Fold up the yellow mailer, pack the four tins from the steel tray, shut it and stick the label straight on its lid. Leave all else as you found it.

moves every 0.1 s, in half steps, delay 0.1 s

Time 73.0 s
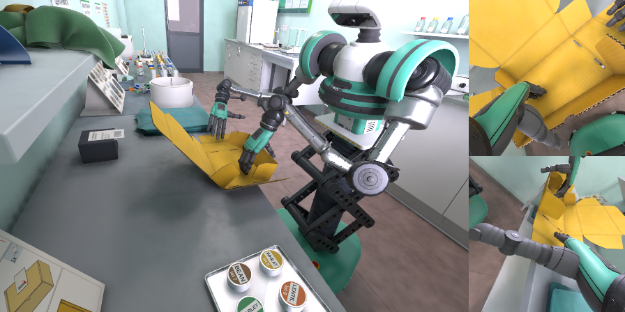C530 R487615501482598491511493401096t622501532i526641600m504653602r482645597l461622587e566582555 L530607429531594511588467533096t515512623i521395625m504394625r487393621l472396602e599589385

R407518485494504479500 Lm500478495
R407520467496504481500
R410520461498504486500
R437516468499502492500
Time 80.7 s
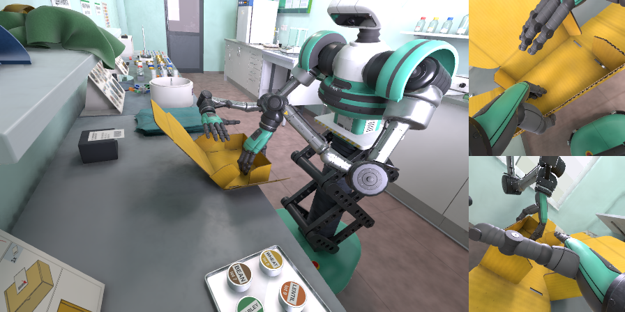C530 R493604450516588456530453417096t622501532i526642600m504653602r482645597l461622587e549585524 L529607429531594512589467533057t518468623i521395625m504395624r487393621l472396602e599589385

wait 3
R498520500
R496538500500498500500
R494550497
R492546497500498500500
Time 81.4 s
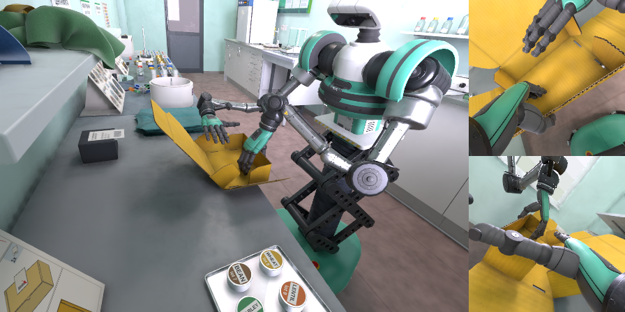C530 R493608450516588456530453417096t622501532i526642600m504653602r482645597l461622587e549585524 L529607429531594512589467533057t518468623i521395625m504395624r487393621l472396602e599589385

R496530498
hold
hold
R498514498502498496500
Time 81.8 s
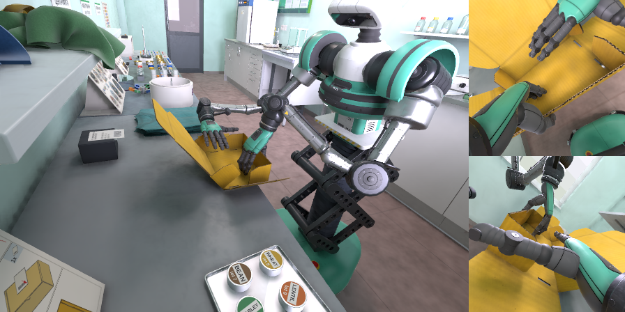C530 R492612450515588455532453418096t622501532i526642600m504653602r482645597l461622587e549585523 L530607429531594512589467533057t519467623i521395625m504395624r487393621l472396602e599589385

hold
hold
R498514500
R504522502500500496500
